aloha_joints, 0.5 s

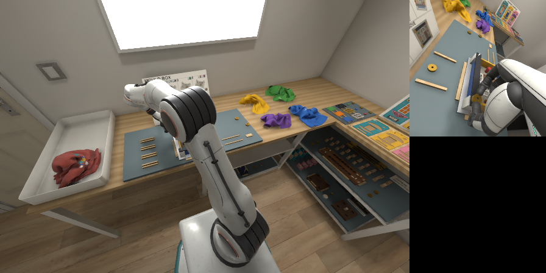R joints -22 31 83 -64 110 98, 611 92 82, 0 0 -100, -26 -96 0, 8, tips 24 45 154, 25 86 156, 9 64 89, -15 61 80, -31 60 72. Torso joints 403. Base. Camera 17 131 669, 64 -23 -74, -34 -94 0
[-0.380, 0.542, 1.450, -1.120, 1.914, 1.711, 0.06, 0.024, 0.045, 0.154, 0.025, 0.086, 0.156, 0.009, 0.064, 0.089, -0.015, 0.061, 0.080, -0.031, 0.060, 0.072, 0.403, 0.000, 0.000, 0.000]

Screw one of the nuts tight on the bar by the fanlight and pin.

[-0.203, 0.828, 0.986, -1.053, 2.604, 2.092, 0.00, 0.026, 0.051, 0.152, 0.026, 0.080, 0.154, 0.009, 0.064, 0.090, -0.014, 0.061, 0.080, -0.030, 0.060, 0.073, 0.403, 0.000, 0.000, 0.000]
